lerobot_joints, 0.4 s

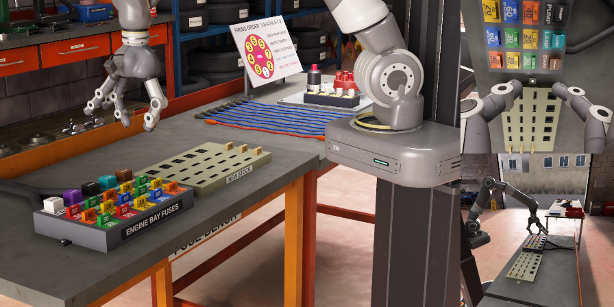R joints 30 25 -23 100 -7 65 -7, 425 -415 173, 2 -4 -100, 38 -93 4, 42, tips 0 -33 175, 30 122 159, 0 32 178, -30 123 158. Torso joints 773. Base. Camera 1146 989 563, -55 -78 -29, -82 58 -2
{"j1.pos": 30.1, "j2.pos": 25.1, "j3.pos": -23.0, "j4.pos": 99.6, "j5.pos": -6.6, "j6.pos": 64.7, "j7.pos": -6.8, "grip.pos": 27, "thumb_x.pos": 0.0, "thumb_y.pos": -33.3, "thumb_z.pos": 175.4, "index_x.pos": 30.3, "index_y.pos": 122.3, "index_z.pos": 159.2, "middle_x.pos": 0.0, "middle_y.pos": 31.7, "middle_z.pos": 178.2, "ring_x.pos": -30.3, "ring_y.pos": 123.4, "ring_z.pos": 158.2, "t1.pos": 773.1, "forward.pos": 0.0, "left.pos": 0.0, "turn_left.pos": 0.0}

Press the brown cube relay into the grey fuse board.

{"j1.pos": 29.3, "j2.pos": 23.7, "j3.pos": -23.2, "j4.pos": 101.1, "j5.pos": -7.3, "j6.pos": 65.0, "j7.pos": -6.1, "grip.pos": 28, "thumb_x.pos": 0.0, "thumb_y.pos": -32.9, "thumb_z.pos": 175.1, "index_x.pos": 30.3, "index_y.pos": 125.3, "index_z.pos": 156.3, "middle_x.pos": 0.0, "middle_y.pos": 31.6, "middle_z.pos": 178.3, "ring_x.pos": -30.3, "ring_y.pos": 124.7, "ring_z.pos": 156.7, "t1.pos": 773.1, "forward.pos": 0.0, "left.pos": 0.0, "turn_left.pos": 0.0}
